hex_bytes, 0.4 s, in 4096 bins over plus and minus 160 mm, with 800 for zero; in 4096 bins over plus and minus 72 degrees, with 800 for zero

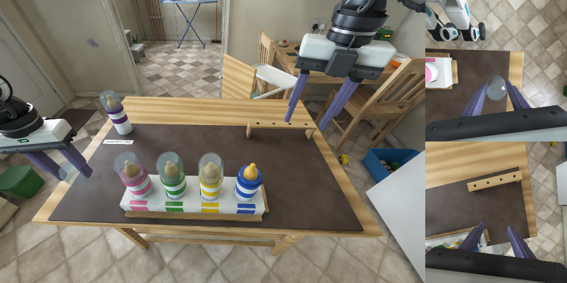R 220 245 309, -1 100 0, 92 1 -39, 66. L -378 386 253, 0 100 0, -99 0 -14, 56. Base. Head 0 46. Camera 1314, 0 72 70, 100 0 0

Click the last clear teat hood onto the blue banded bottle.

8008008008008008007B884A6E2311800800800AFA800800800800800
